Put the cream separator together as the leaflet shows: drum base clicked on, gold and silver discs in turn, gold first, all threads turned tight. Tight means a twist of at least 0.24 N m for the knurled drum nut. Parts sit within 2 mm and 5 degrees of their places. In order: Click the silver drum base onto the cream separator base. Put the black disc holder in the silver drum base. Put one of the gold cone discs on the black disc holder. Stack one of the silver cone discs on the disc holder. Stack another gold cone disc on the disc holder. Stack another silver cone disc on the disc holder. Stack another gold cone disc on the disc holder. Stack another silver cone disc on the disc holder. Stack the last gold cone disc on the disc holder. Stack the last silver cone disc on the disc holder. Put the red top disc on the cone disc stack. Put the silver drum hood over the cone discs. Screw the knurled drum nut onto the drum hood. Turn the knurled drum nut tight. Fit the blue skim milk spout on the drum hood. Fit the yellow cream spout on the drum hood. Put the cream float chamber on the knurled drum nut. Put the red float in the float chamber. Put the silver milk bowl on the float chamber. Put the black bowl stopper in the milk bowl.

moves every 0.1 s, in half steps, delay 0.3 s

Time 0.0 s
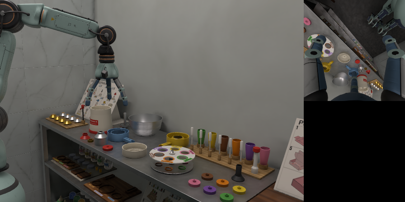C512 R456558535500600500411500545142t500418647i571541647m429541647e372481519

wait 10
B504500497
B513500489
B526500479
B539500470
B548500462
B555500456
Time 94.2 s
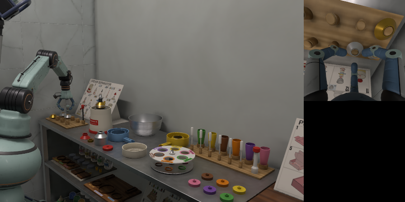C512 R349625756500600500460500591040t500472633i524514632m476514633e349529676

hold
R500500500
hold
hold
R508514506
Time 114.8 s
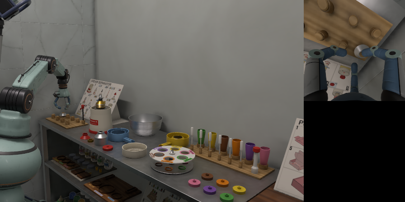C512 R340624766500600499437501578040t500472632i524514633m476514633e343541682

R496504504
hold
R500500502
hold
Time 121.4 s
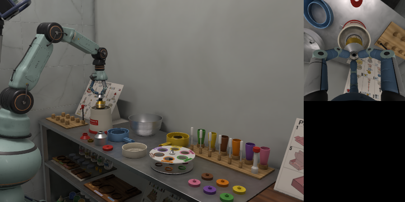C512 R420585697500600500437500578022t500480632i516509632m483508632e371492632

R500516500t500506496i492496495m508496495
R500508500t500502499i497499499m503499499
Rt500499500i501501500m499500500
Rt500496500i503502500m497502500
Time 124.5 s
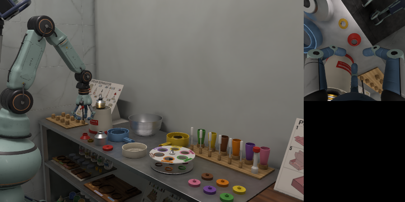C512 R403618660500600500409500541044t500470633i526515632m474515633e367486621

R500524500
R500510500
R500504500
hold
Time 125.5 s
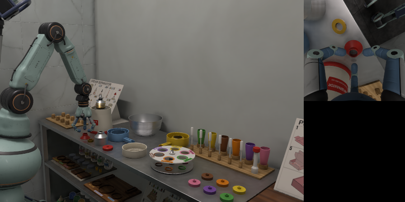C512 R403630659500600500407500536044t500470633i526515632m474515633e374492628

R502526502
R500516500
hold
hold
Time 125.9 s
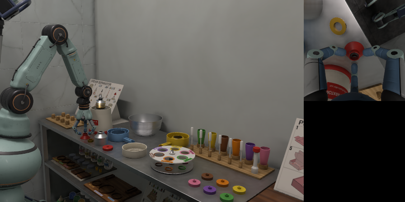C512 R403635660500600500407500536044t500470633i526515632m474515633e377495632

Rt500503500i495497500m505497500
Rt500509500i490494500m511494500
Rt500512500i490494500m511494500
Rt500511500i491495500m507496500
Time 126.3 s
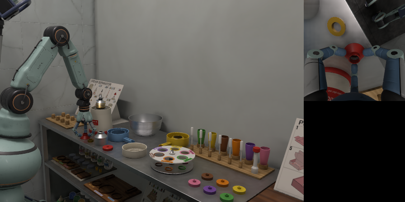C512 R403637660500600500407500536044t500470633i526515632m474515633e378496633

Rt500504500i498499500m502498500
Rt500498498i497497497m504497497
Rt500500496i493495494m508495494
Rt500503495i491494493m510494492
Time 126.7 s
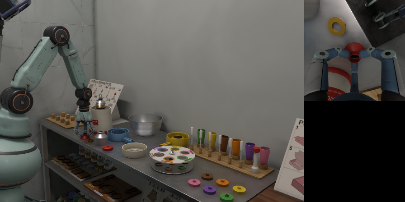C512 R403637660500600500407500536025t500480634i518511634m482511634e378496633

Rt500505497i491496495m509495494
Ri492497496m508496495
hold
hold
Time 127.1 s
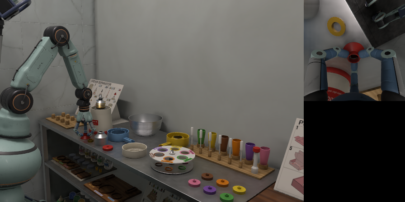C512 R403637660500600500407500536024t500478631i517509632m484509632e378496633

R500486500
R500470500
R500444500
R502422502
R502406504500498500500
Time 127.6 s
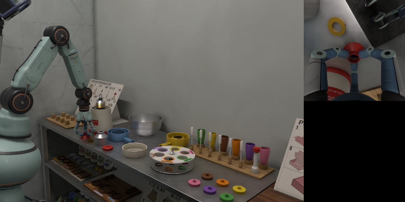C512 R403636660500600500407500536024t500478631i517509632m484509632e377495632

R502402504
R504400508
R506400512
R508400516
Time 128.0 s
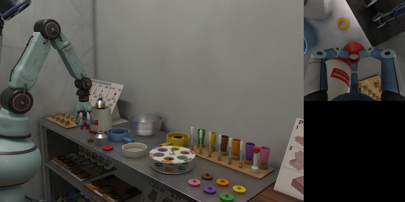C512 R404617661500600500407500536024t500478631i517509632m484509632e365485619

R510402520
R514404528
R518410538
R526426556
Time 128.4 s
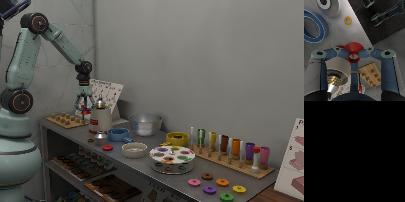C512 R405595663500600500407500536024t500478631i517509632m484509632e356481611

R534448572
R540476584m507495496
R542500590
R538510582
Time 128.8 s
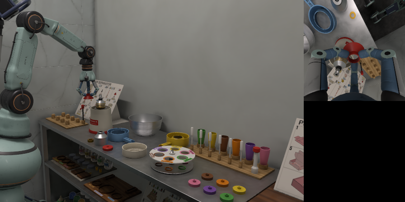C512 R409576673500600500407500536024t500478631i517509632m484509632e358482613

R532510570
R522508546
R514504526
R506502512
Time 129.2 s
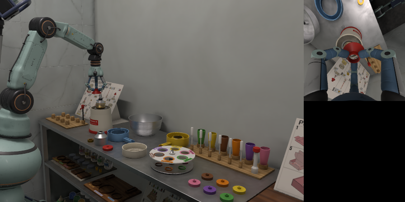C512 R418576691500600499407500535024t500478631i517509632m483509632e368489627

R502500506
hold
hold
hold
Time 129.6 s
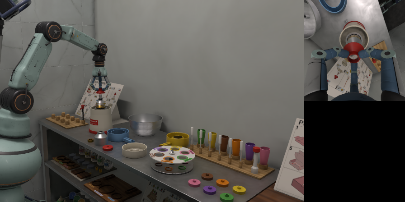C512 R420576696500600500407500536024t500478631i517509632m483509632e370491630

R500500502
hold
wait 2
R498510500i493496495
R498522502
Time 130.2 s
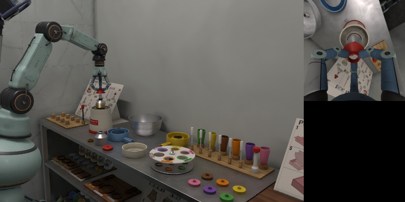C512 R420576697500600500407500536024t500478631i517509632m483509632e370491630

R498536504
R500548502
R500548500
R500540500
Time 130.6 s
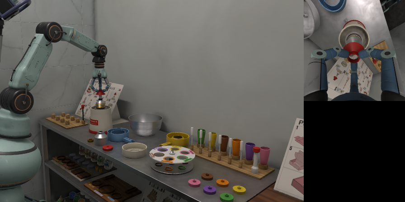C512 R420581697500600500407500536024t500478632i517509631m483509632e370491631

R500530500
R500518500t500503499i494497497m506496497
Rt500501499i498499499m502499499
R500502500t500499500i501501500m499501500
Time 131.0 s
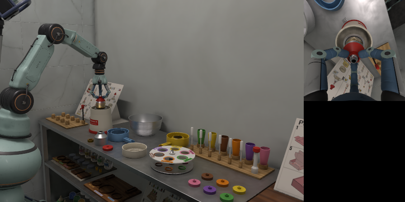C512 R420590697500600500407500536024t500478632i517509631m483509632e372493633

Rt500497500i503502500m497502500
Rt500495500i504503500m496503500
Rt500494500i506504500m493505500
Rt500497501i505503501m495504500
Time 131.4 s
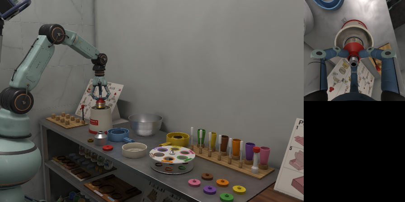C512 R420591697500600500407500536027t500477632i518509632m482509632e372493633

Ri503502501
hold
Rt500501500
hold
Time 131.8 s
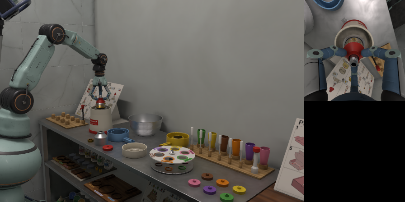C512 R420591697500600500407500536039t500471632i524513632m476514632e372493633

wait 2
R500484500
R500462500t500495501i505503502m495503502
R500434498t500491508i512508513m488507513
R502416492t500476514i521513514m479512514
R506422466500496500500i517510510
